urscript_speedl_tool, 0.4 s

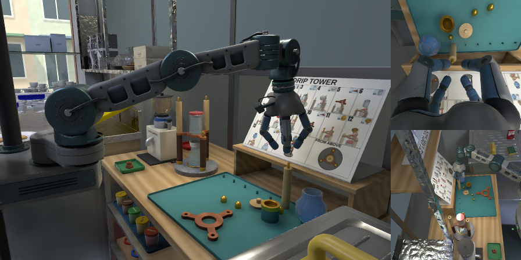R 266 223 778, 14 99 9, 21 -12 97, 40, tips 0 -30 157, 29 0 157, 0 29 157, -29 0 157. Base. Camera 1192, 0 23 97, 100 0 0

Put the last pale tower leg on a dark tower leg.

speedl(in_tool([-0.010, -0.015, 0.032, -0.01, -0.01, 0.00]), a=5)
rq_move(191)
set_thumb([0.000, 0.000, 0.000])
set_index([0.000, 0.000, 0.000])
set_middle([0.000, 0.000, 0.000])
set_ring([0.000, 0.000, 0.000])
set_base([0.000, 0.000, 0.000])
